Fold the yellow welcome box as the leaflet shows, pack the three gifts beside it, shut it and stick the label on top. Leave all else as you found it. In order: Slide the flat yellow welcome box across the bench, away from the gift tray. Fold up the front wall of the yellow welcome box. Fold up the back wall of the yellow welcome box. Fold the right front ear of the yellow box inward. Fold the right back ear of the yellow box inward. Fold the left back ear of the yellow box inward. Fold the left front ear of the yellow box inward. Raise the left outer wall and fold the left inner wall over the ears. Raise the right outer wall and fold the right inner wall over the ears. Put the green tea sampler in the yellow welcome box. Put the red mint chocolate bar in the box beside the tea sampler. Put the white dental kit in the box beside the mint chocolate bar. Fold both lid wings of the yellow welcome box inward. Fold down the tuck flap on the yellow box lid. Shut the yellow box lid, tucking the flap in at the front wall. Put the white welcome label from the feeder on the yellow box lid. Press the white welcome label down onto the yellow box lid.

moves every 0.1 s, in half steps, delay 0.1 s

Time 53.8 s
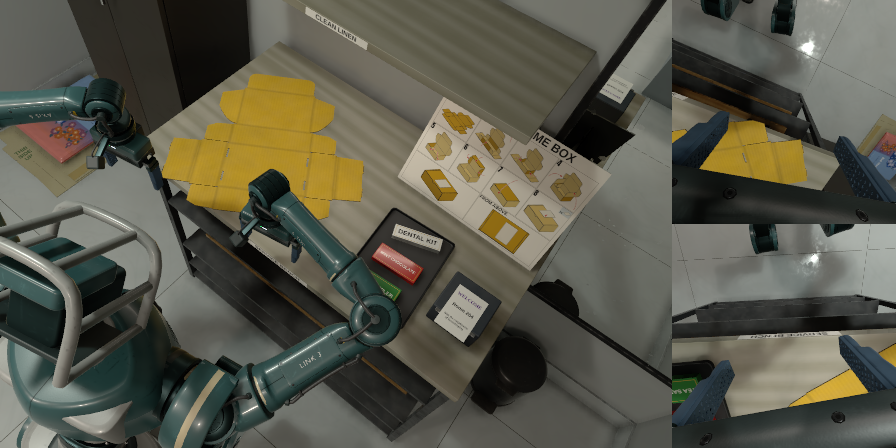C560 R483746375500600500412500547110e532703319 L409727405500600499411500546110e336685397

hold
R500496500 L500496500
R500486500e500486500 L500486500e500486500
R500470500e500470500 L500470500e500470500
R500458500e500458500 L500458500e500458500
R500448500e498454500 L500448500e502454499
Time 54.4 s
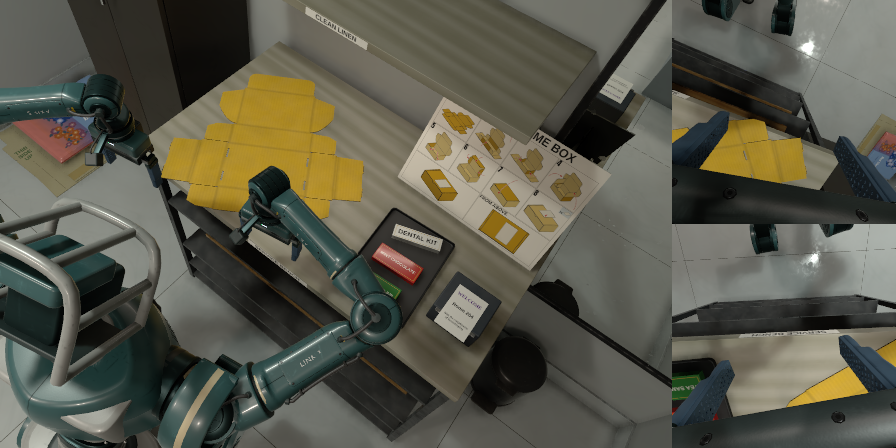C560 R483742375500600500412500547110e532698319 L409722405500600499411500546110e336680397

R500448500e498454500 L500448500e502454499
R500454500e500456500 L500454500e500458500
R500460500e500458500 L500460500e500458502
R500460500e500458500 L500460500e500456500
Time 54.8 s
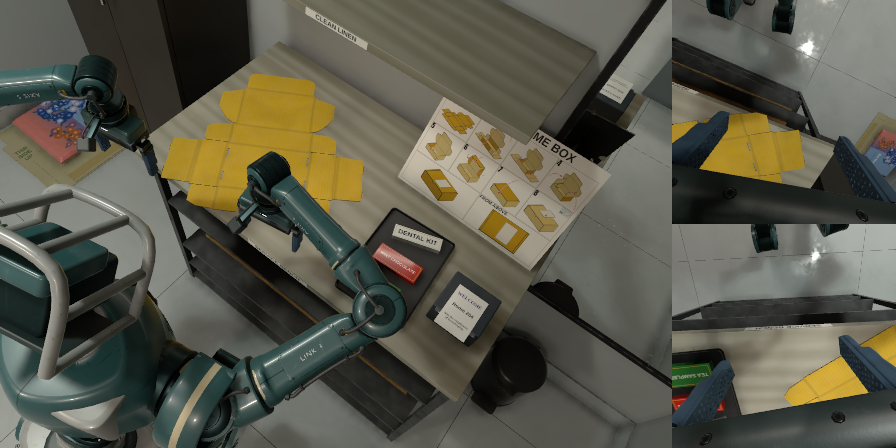C560 R483731375500600500412500547110e531688319 L409712405500600499411500546110e336671397

R500458500e500458500 L500460500e500458500
R500460500e500458500 L500458500e500460500
R500458500e500458500 L500458500e500460500
R500460500e500460500 L500460500e500458500
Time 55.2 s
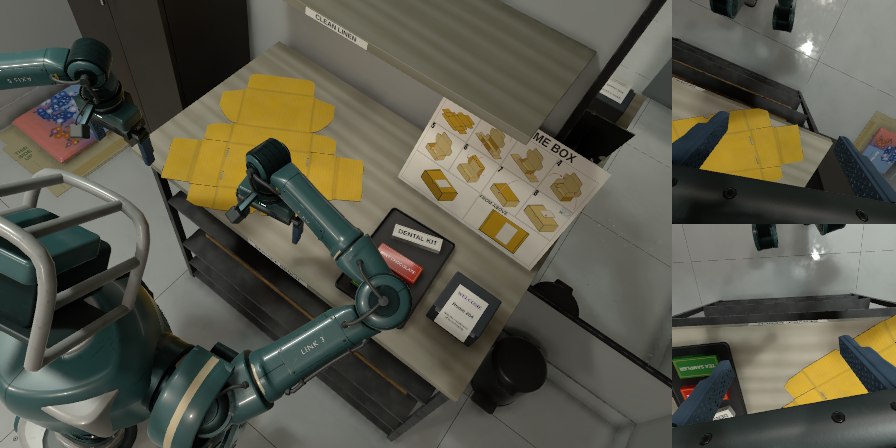C560 R483724375500600500412500547110e531681319 L409704405500600499411500546110e336664397

R500458500e500460500 L500460500e500458500
R500462500e500460500 L500460500e500460500
R500468500e502462500 L500468500e498462501
R500484500e502476500 L500484500e498474501
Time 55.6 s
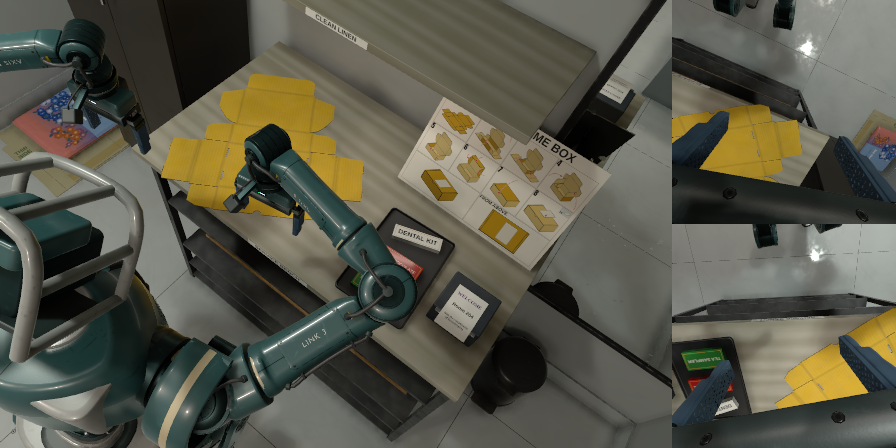C560 R483714375500600500412500547110e532671319 L409695405500600499411500546110e336654397

hold
R500500500 L500500500
hold
hold
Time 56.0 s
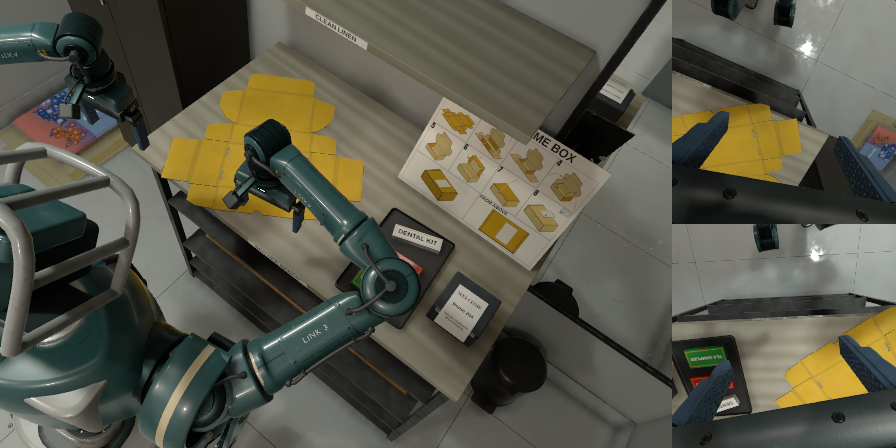C560 R483713375500600500412500547110e532670319 L409694405499600499411500546110e336652397

hold
R500500500
R497502497499500504500
R493508494496502507500
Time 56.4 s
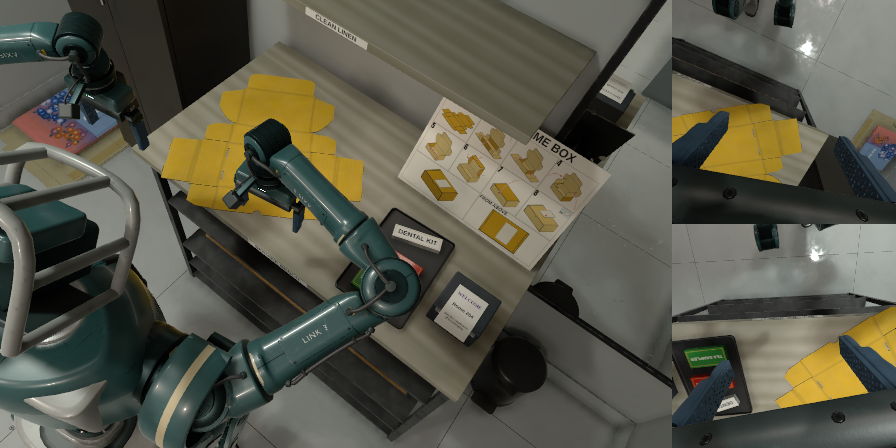C560 R482713375500600500412500547110e532670319 L409693405500600499411500546110e336652397

R490512491495502513500
R484516488492504517500
R480520483490504522500
R477522478487506528500e516542494
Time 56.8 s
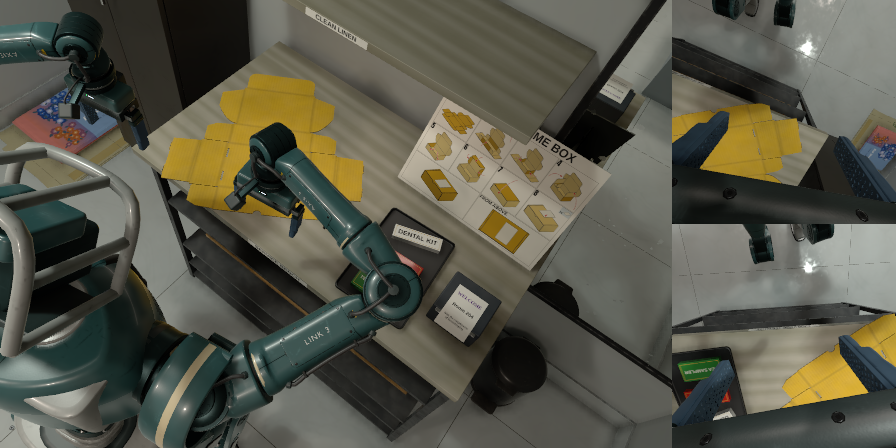C560 R480716373490599495413494549110e534674318 L409693405500600499411500546110e336652397

R473522475484508531500e519550490
R470522472483510535500e518550484
R466520469480512540500e517554481
R467516465477514542500e519558474
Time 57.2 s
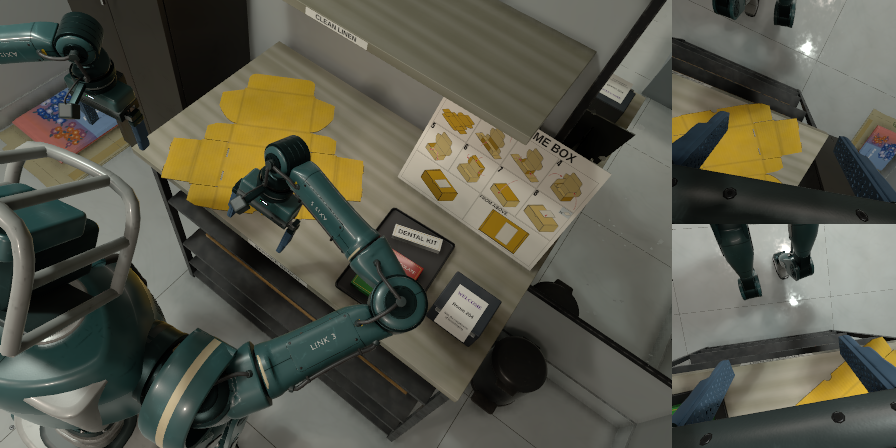C560 R474720368466593486419479556110e537685315 L409694405500600499411500546110e336652397

R467510465476518546500e518560467
R467506465474520549500e517562463
R469500466471522551500e511564462
R475492469469524550500e512562451
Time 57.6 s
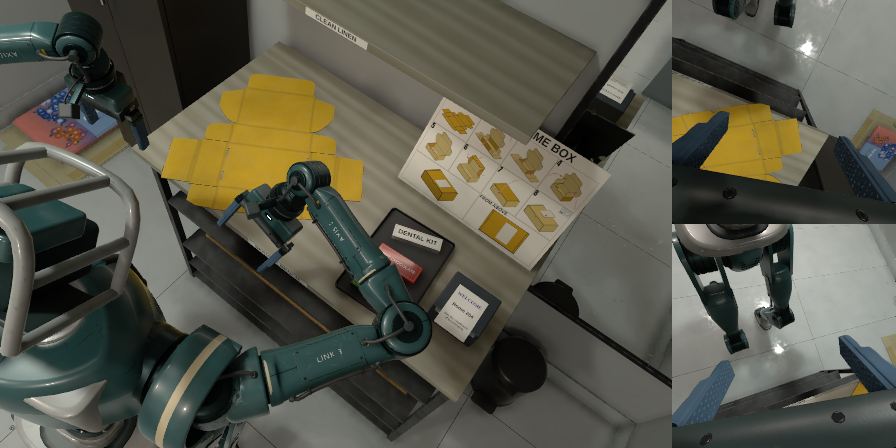C560 R467722360435573477437466570110e541698308 L409694405500600499411500546110e336652397

R482486473467526552500e509558445
R489484477462528553500e506556442
R496478481461530550500e501554438
R506476485459532550500e498546432
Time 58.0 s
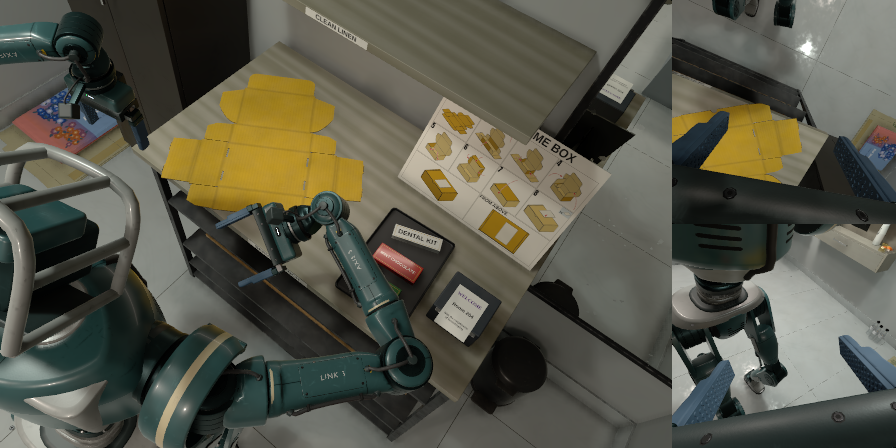C560 R464719355410537478466469589110e542709296 L409693405500600499411500546110e336652397

R515476489457534549500e495540427
R524480495457534549500e495526427
R533482502456534547500e493518426
R540484506454534544500e491510428
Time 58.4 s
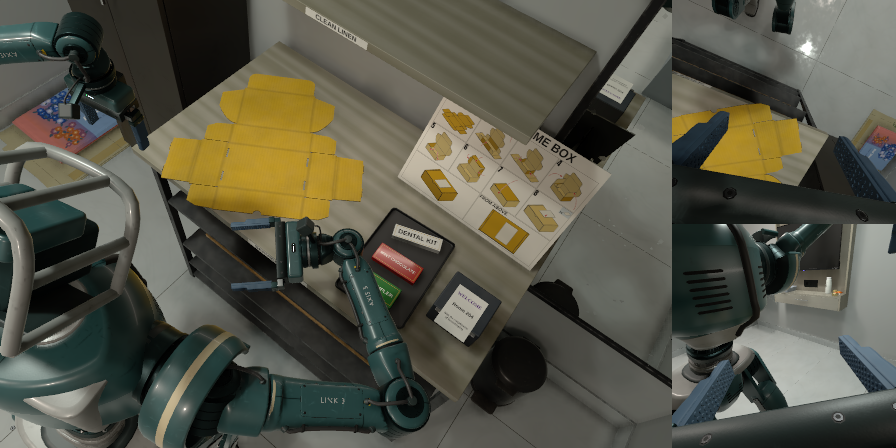C560 R467715353400503494493488599110e541715284 L409694405500600499411500546110e336652397

R545490509453534542500e488504429
R549498510451532540500e489492434
R555506511449532539500e490482440
R557512512450530537500e489478442
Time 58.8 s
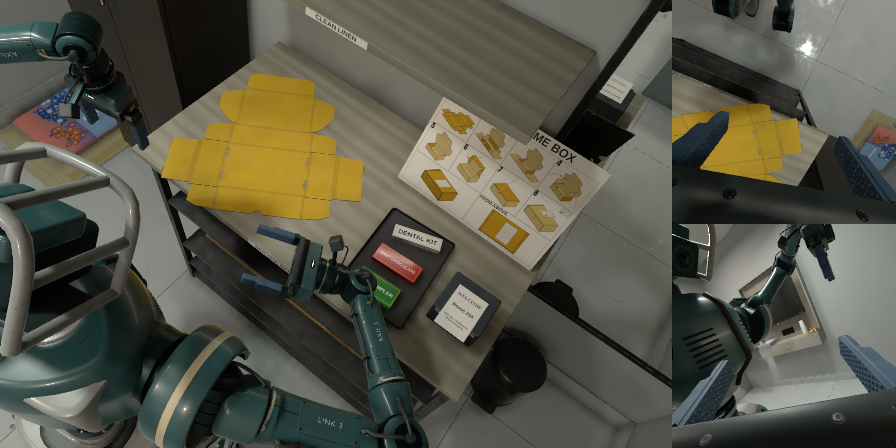C560 R477713355407473526518529594110e539714266 L409693405500600499411500546110e336652397

R557516512453530534500e490474450
R555522511453528532500e492468457
R553528511454526530500e494462466
R551534510454524528500e495460470
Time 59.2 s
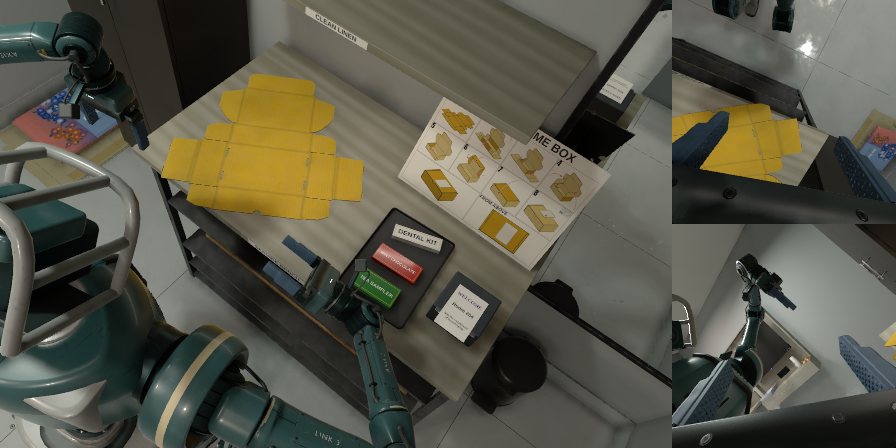C560 R489717358424466555524565572110e537707256 L409694405500600499411500546110e336652397

R548538507456522526500
R542540506459520525500
R536540505462518522500
R533540502462516520500
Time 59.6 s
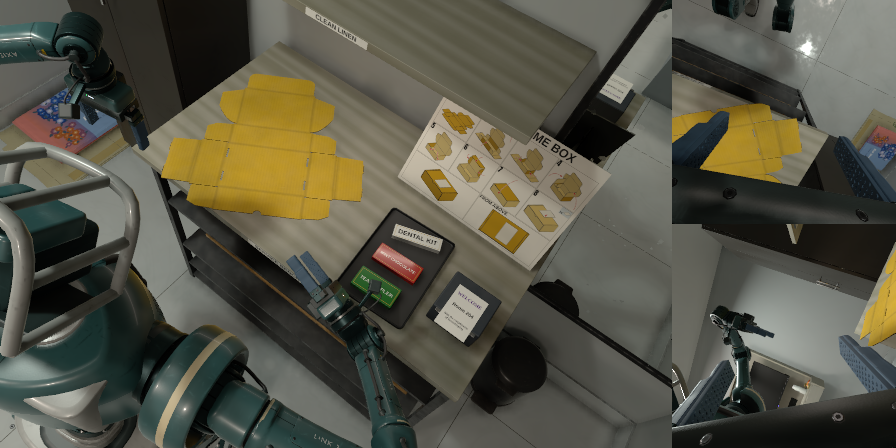C560 R499725360439474575518588545110e537699253 L409693405500600499411500546110e336652397

R529540501465516518500
R523540499467514517500e503466505
R519538498471512516500e504470509
R515536497474510514500e503476511
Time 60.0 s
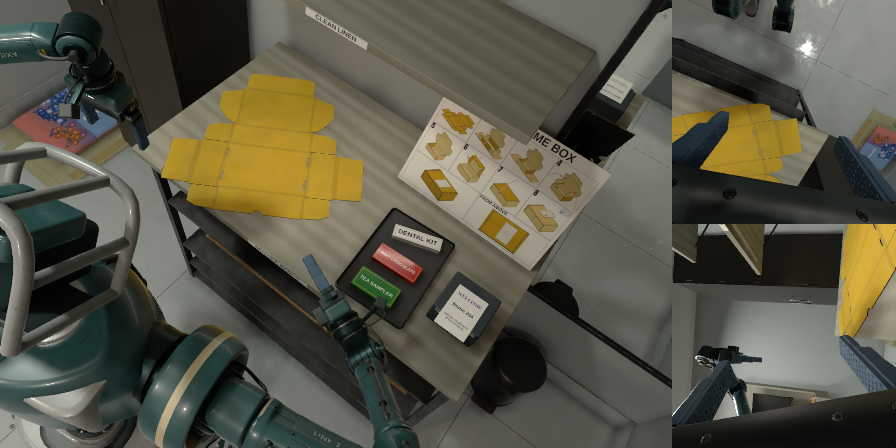C560 R505733360450487586510597520110e537693254 L409693405500600499411500546110e336652397

R513530499479508511500e504478509
R509526498481506510500
R507522498484506506500
R505514497488504505500
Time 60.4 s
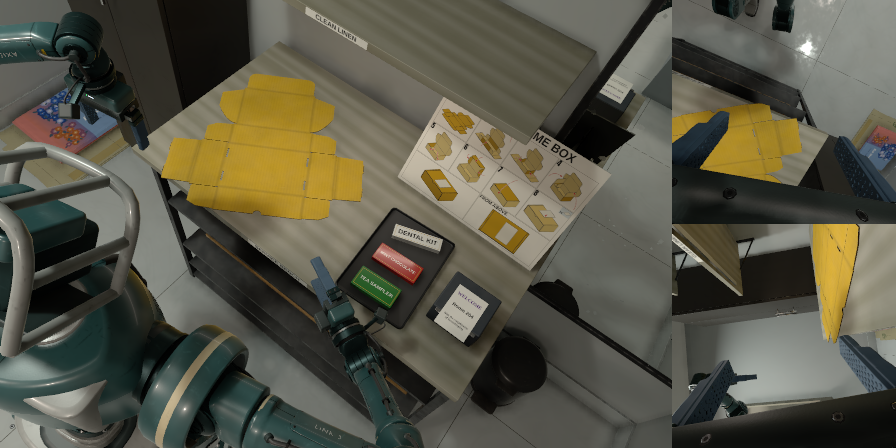C560 R507739359456497590502600504110e538689255 L409693405500600499411500546110e336652397

R502510499
R502506500498502501500
hold
hold
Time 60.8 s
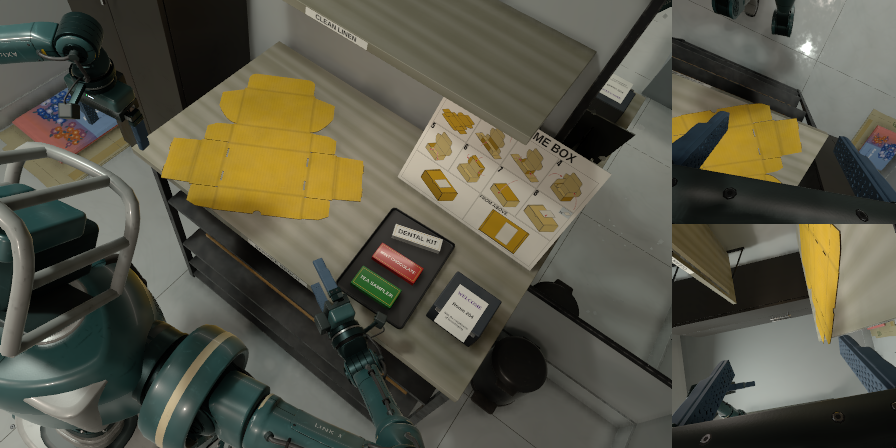C560 R508741359458500591500600500110e538689255 L409693405500600499411500546110e336652397

hold
B501503498
B504508495
B508514490
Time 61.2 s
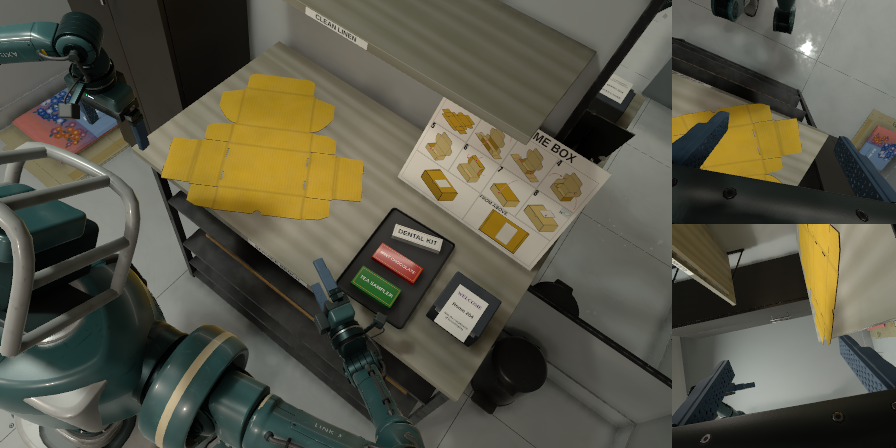C560 R507741359458500591500600500110e536689256 L409693405499600500412500547110e336652399

B512520486
B515525483
R500500500 B517529480
B518532477
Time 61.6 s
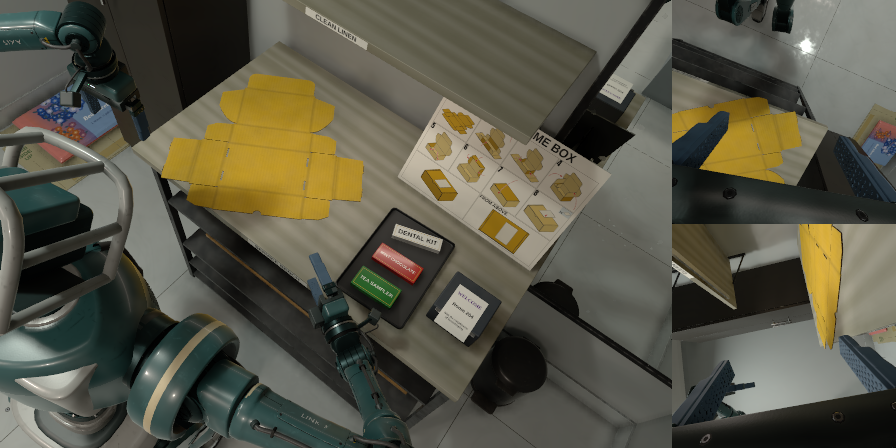C560 R504741364462500593500600500110e528689260 L408693414499600500414500550110e334652412

B520535475
B521536474
B521536475
B521535475
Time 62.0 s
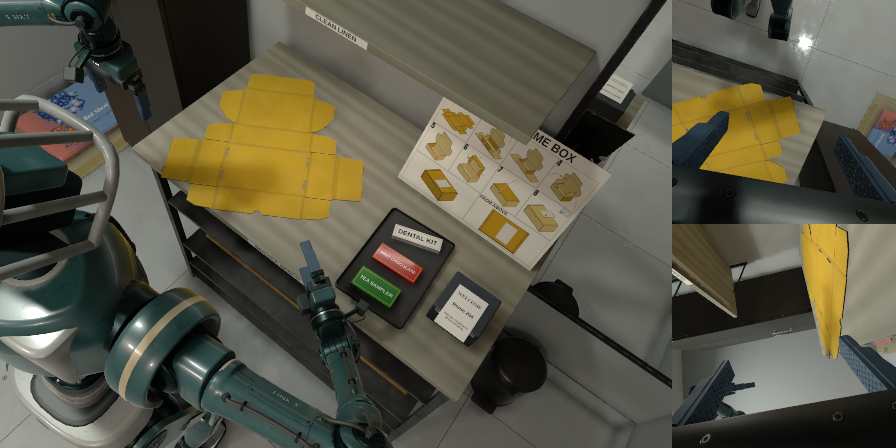C560 R500741371469500595500600500110e516689266 L407693429499600499418500557110e334652432

B519533477
B518531478
B515527481
B513522484
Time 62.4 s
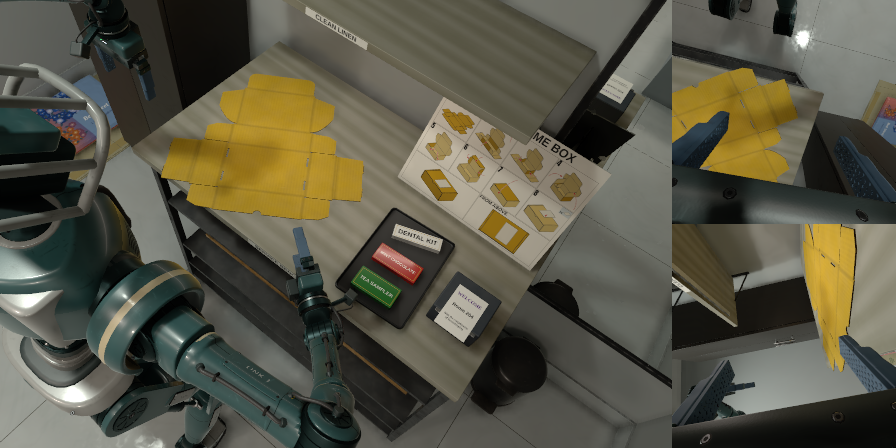C560 R496741379475500597500600500110e505689272 L407693442499600499422500562110e335652450

B510517488
B506511492
hold
hold
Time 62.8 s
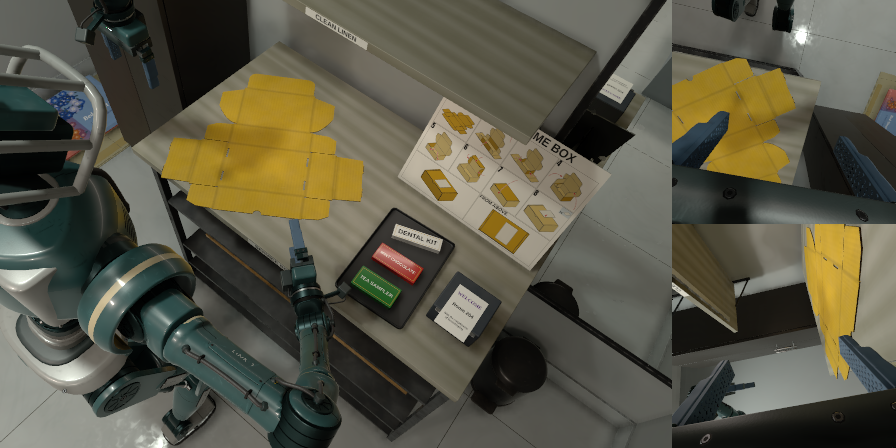C560 R495741382478500598500600500110e501689274 L408694449499600499424500564110e335652457

hold
hold
hold
hold
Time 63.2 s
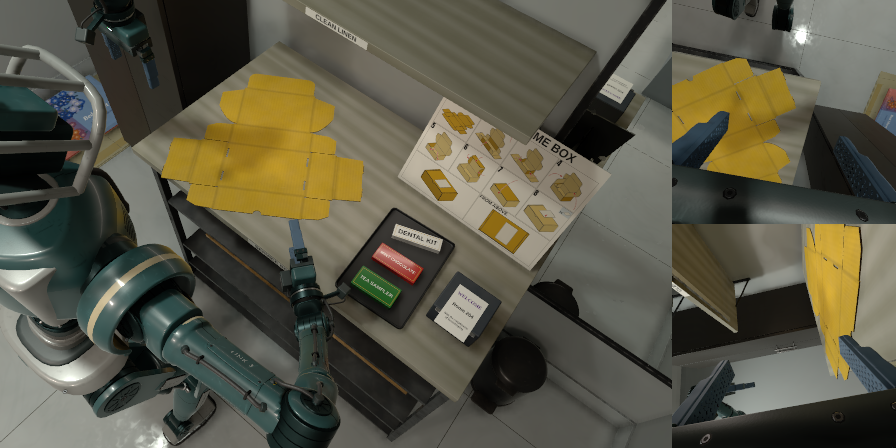C560 R495741382478500598500600500110e502689274 L408693448499600500424500564110e335652456

hold
R452528501500500500460 L531532510492474498480
R405558500500500500460 L561564521483450496500
R385572501500500502460 L576580527479438495500
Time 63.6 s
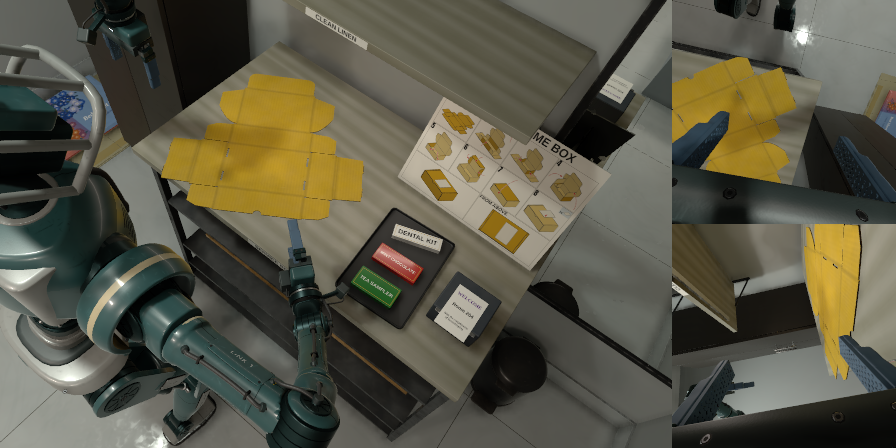C560 R488745382478500598500600500103e500696272 L412698449501600496416503555102e339654458

R386572501500498500460 L578580527479436495500e549522520
R399572508500498500460 L578580527479436495500e549522518
R418574517500498500460 L580580528477436492500e549528518
R440572528498500500460 L580578528479438493500e547534518
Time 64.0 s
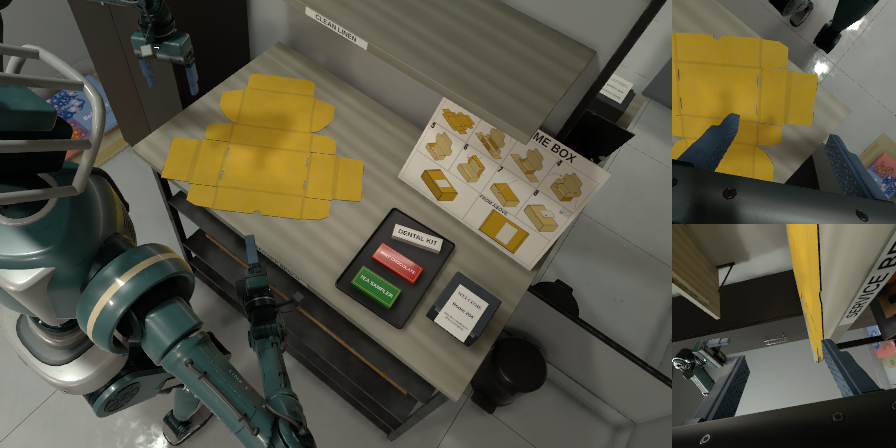C560 R466760383478499598500600501067e490722268 L428714455509598482401511511090e350659462

R456570537498500500467 L578578527479438493500e548536516
R471556544 L579578530479436493500e548538514
R481540545 L581580530479434493500e551540512
R489520530 L581578530479436493500e551544510
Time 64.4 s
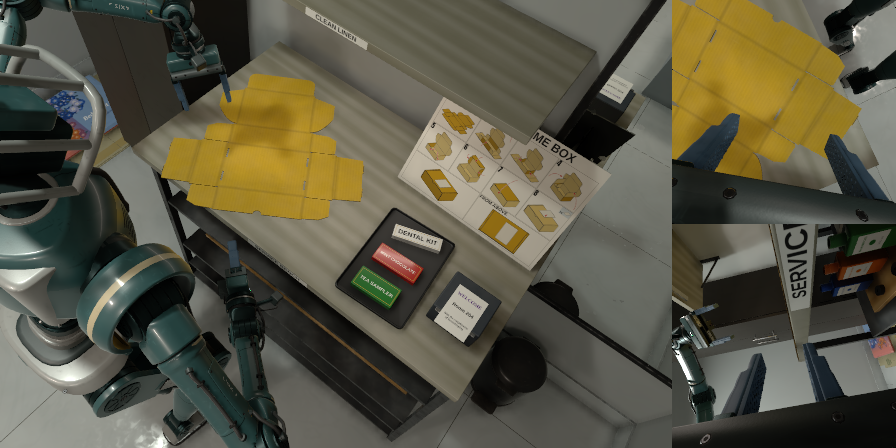C560 R458773391478500598500600500031e484738274 L445730461523594474407513465090e360667465

L581578530479436493500e552546506
L581578532477436492500e552552505
L579576532479438493500
L575580529481442495500
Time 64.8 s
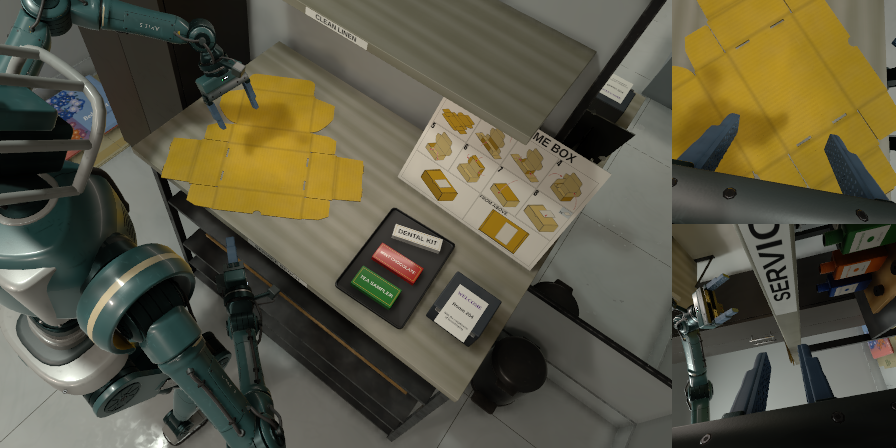C560 R457774394478500598500600500030e483740275 L461746467539589474433507426090e372677466

L569582521483448496500
L556586507489464495500
L538584497495482497500
L520574495
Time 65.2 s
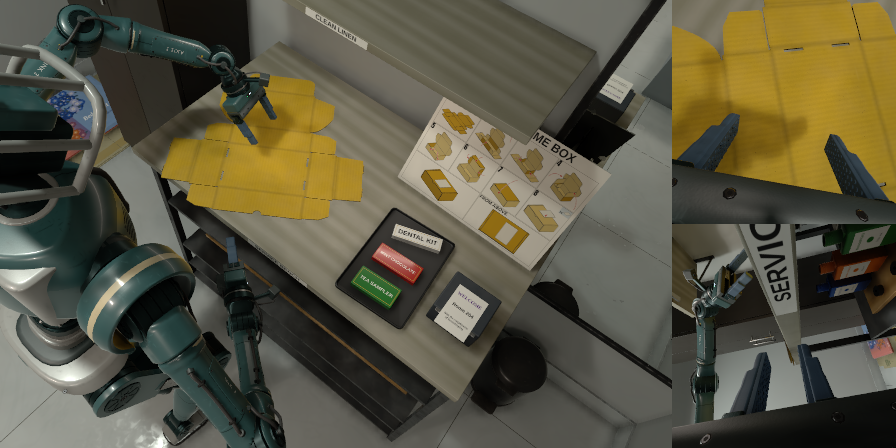C560 R457774394478500598500600500030e483740274 L474764470548585478459500409090e382690465

L507556498500498498500
L500532498
hold
L500514500
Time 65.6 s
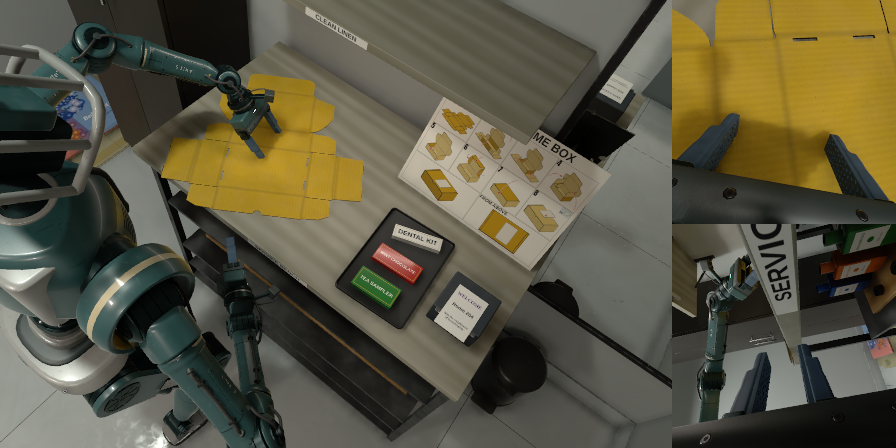C560 R457774394478500598500600500030e483740274 L476772470549584478461500408090e384695464

hold
hold
hold
hold
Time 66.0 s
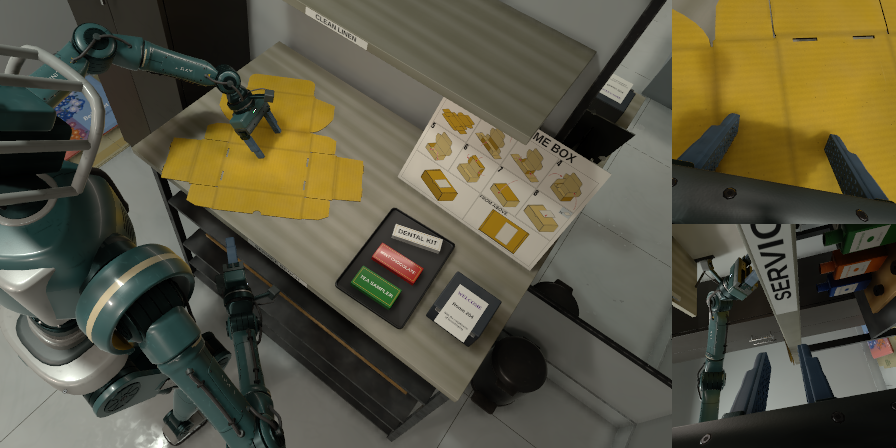C560 R457774394478500598500600500030e483740275 L476772470549584478461499408090e384695464

hold
R504502501
hold
hold
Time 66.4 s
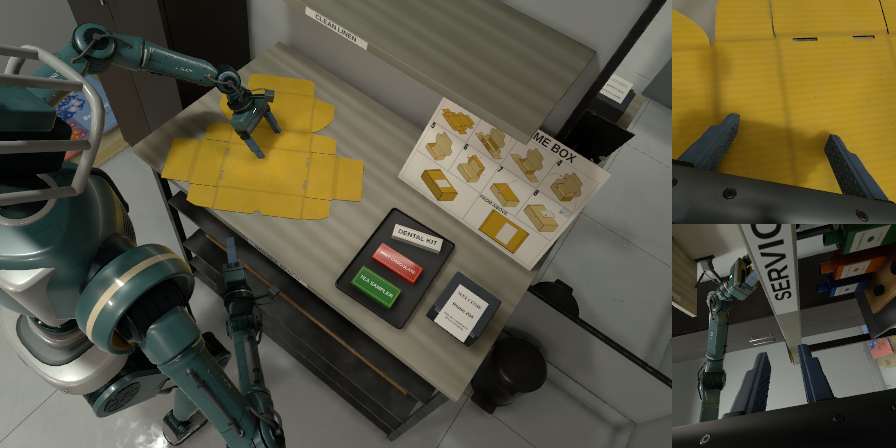C560 R457774394478500598500600500030e483740275 L476772470549584478461499408090e384695464

hold
L482514487
R501498502 L465516473e477472509
L446516460e466464512
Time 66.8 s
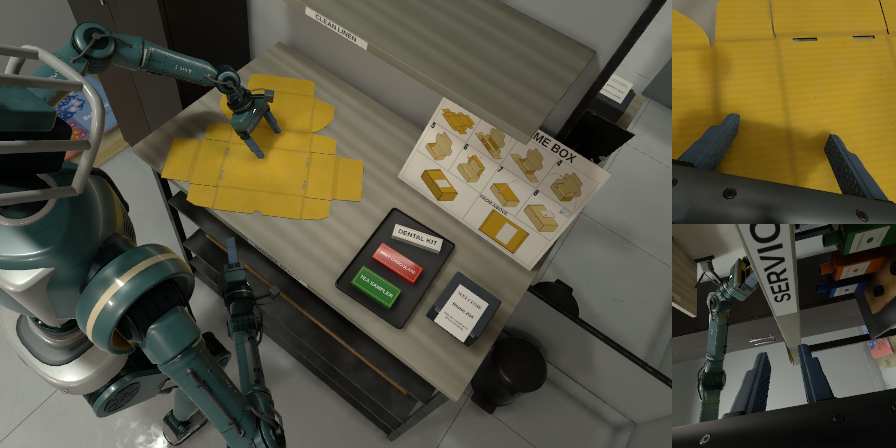C560 R457774394478500598500600500030e483740275 L475772469550584479461500408089e381692465

L436516451e460464513
L432516450e455476514
L430516450e452482513
L430516450e452486511
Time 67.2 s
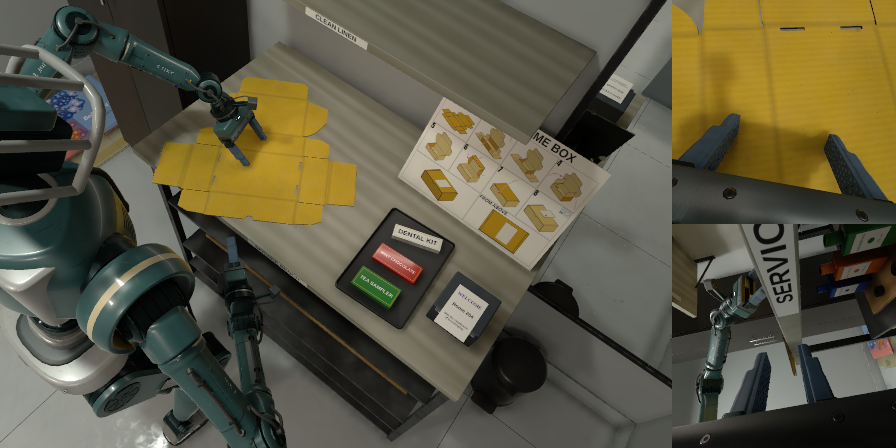C560 R457774394478500598500600500030e483740275 L463772460550584479462500408089e371686468

L430516450e453488509
R500500500 L430516448e459492507
L430514448e455488506
L430514450e458494504
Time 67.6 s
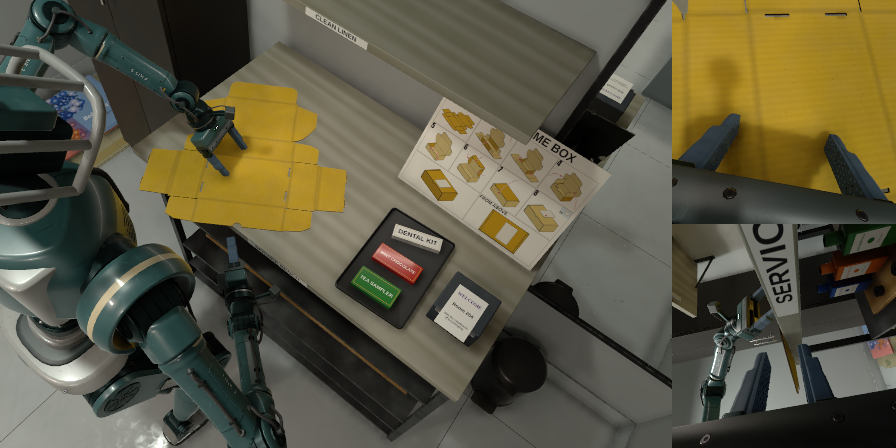C560 R457774394478500598500600500030e483740275 L451772451550584479462500407089e361683470

L430514450e452502505
L432514450501504502500e450512504
L435514453e446524503
L456514471e465522502
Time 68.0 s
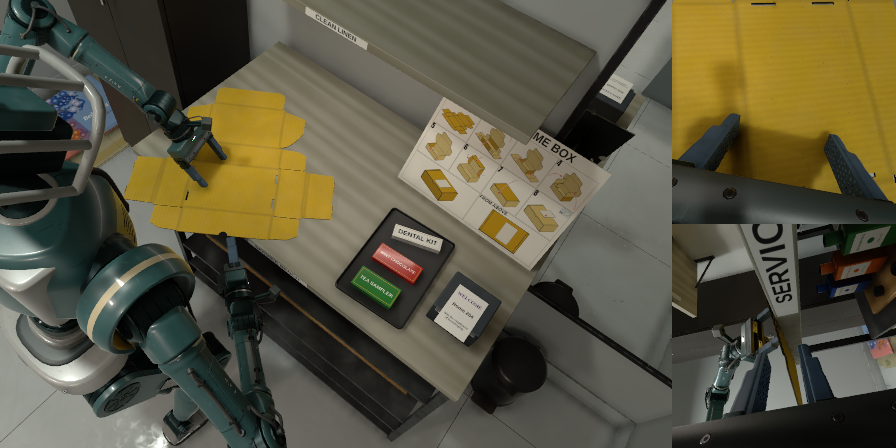C560 R457774394478500598500600500030e483740275 L438772442550584479461500408089e349685470

hold
hold
L492512498
hold
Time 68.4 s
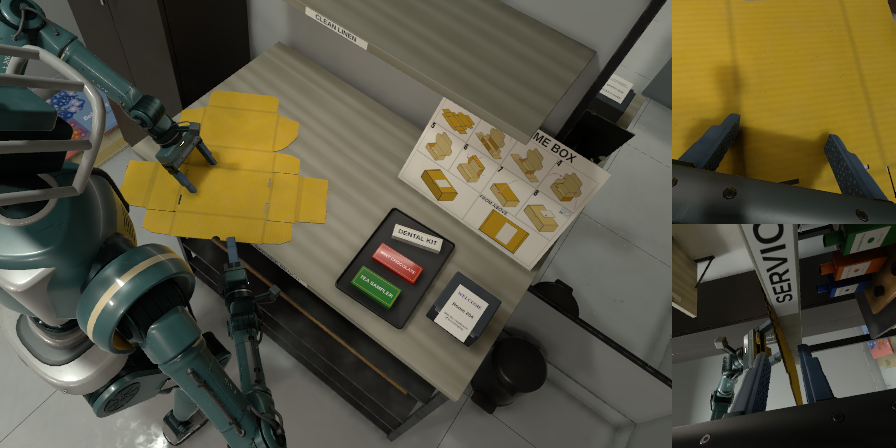C560 R457774394478500598500600500030e483740275 L435772439550584478461500408089e347686471

hold
R498500500
hold
hold
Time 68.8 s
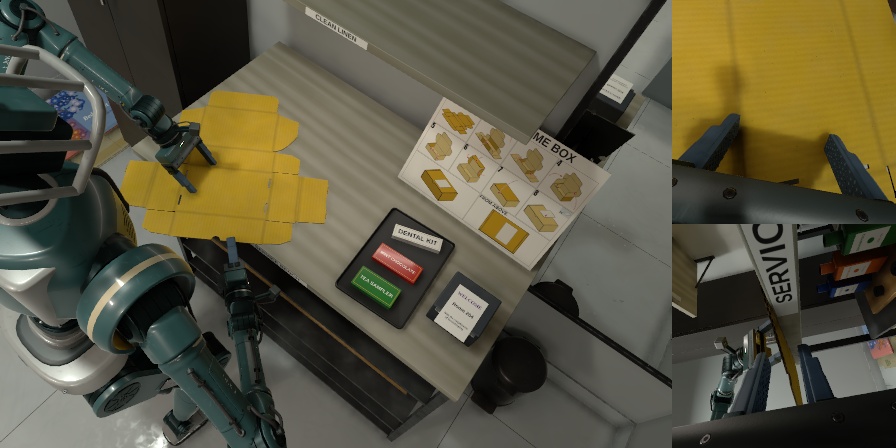C560 R457774394478500598500600500030e483740274 L435772439550584479461500408089e347686471

hold
L474514489e482516500
L454516478e459528498
R500500502 L431516469e432542494
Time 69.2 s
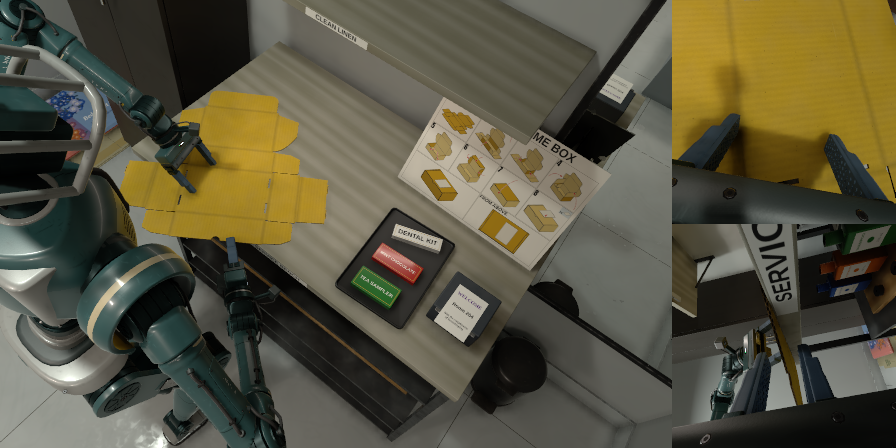C560 R457774394478500598500600500030e483740274 L433772438550584478461500408089e343688470

L426516466e424544490
L446516477e445534491
hold
hold
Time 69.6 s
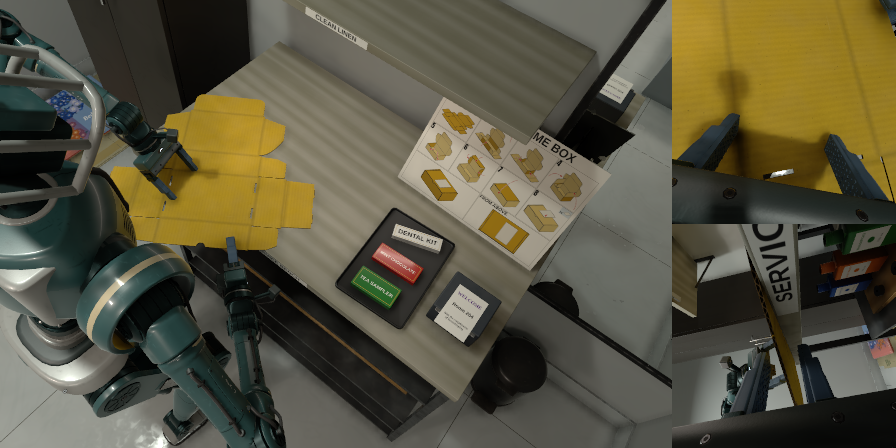C560 R457774394478500598500600500030e483740275 L423773433551583479461501408090e332694469

hold
R504500509500500500470 L489470502497498505460
R508500518 L490428508492496506500
R506498516 L494404523482490500500
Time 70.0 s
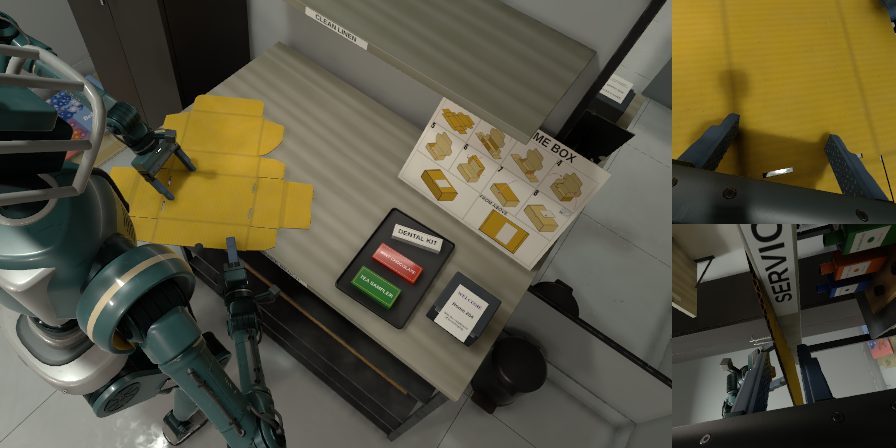C560 R457774395478500598500600500020e484741276 L421768433550584478462499408085e328691468

R504500507 L491416535467484498500
L490432549453478497500
R500500500 L490438559446474495500
R500492500 L489442563440472494500
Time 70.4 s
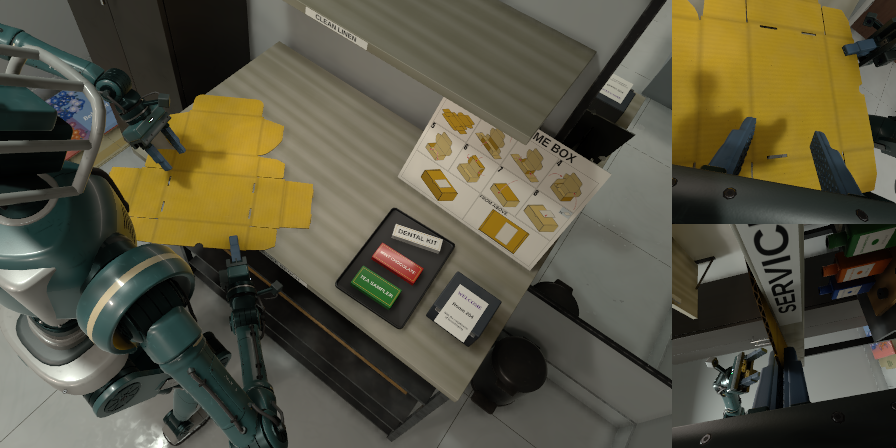C560 R458774397478499598500600500003e484741276 L420752441555576464473475407050e316691463

R500480500 L487442561440472494500
R500464500 L489442561442472494500
R502452500 L492444560442472494500
R510446502504500501500 L496452559442472494500
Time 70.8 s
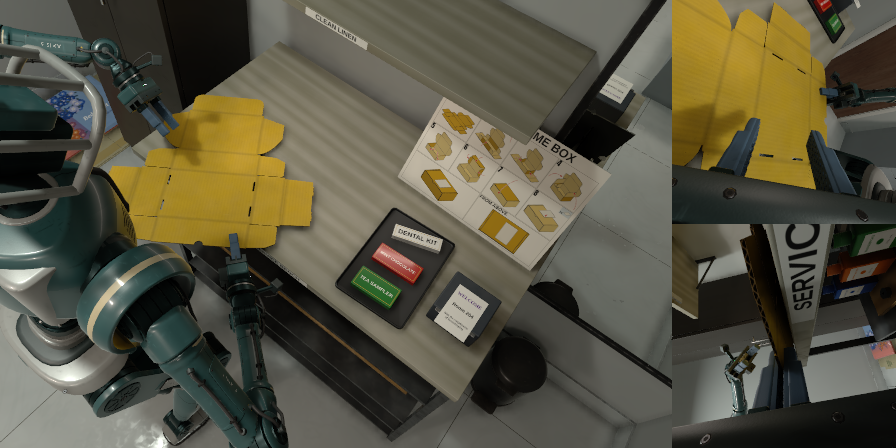C560 R458768397478501598500600499003e484739274 L417739454567553448489439422050e311694460

R517446504506500501500 L503466554442472494500
R527448507508502500500 L513486548442472494500
R534450506508502500500 L521502542440472494500
R540458506510502500500 L523512541442472494500e520516511
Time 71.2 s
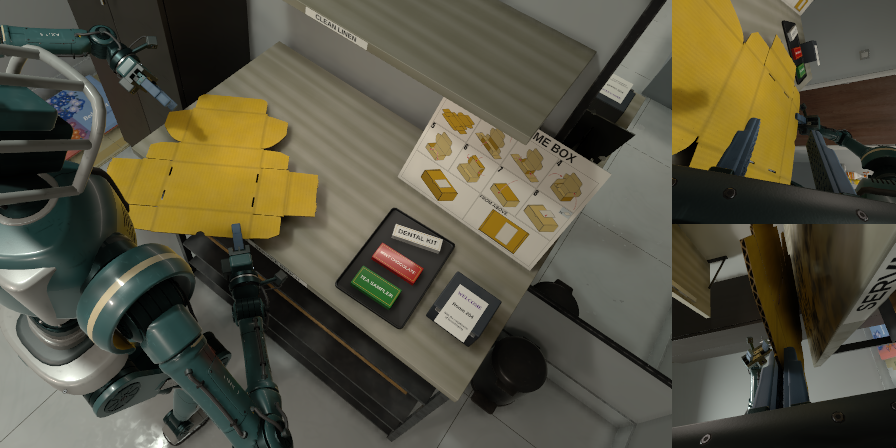C560 R462758398479497598500600503003e487734273 L419733465579527446498412453050e313697461

R546464507511504498500 L526516537446472495500
R551472508513504499500 L528530527454476495500
R555478509513504499500 L527542517464482495500
R560484508513504499500 L518532509478490497500
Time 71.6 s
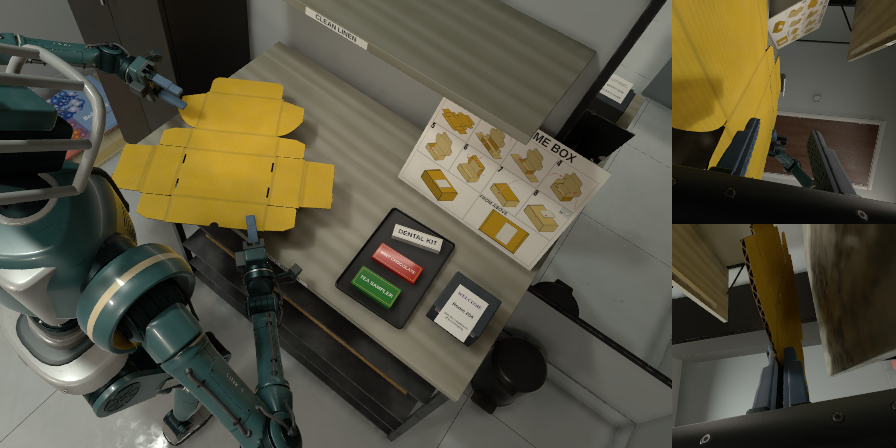C560 R472750399480490598501599510003e491730275 L424738472589505455500401488050e318702463

R558484508513504499500 L508512502492496500500
R558484508513504499500
R554486507512504501500
R536492505508502500500
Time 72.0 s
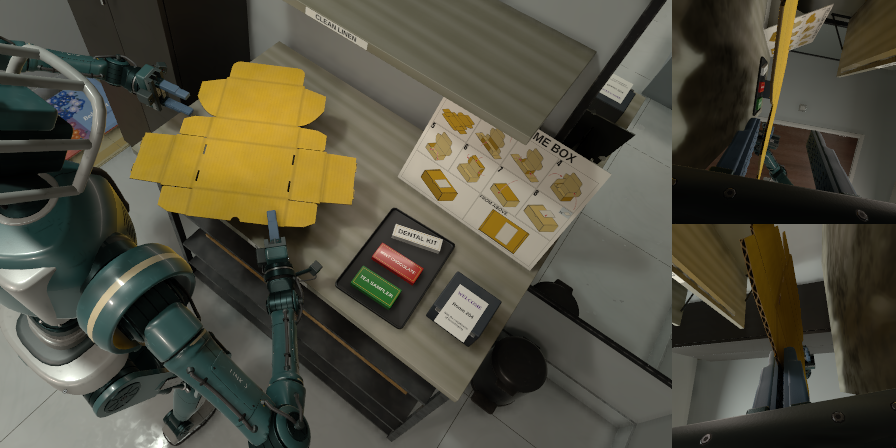C560 R484747401483482597502598518003e494730277 L426741473590502457500400495050e319704464

hold
hold
hold
L523504489501500496500
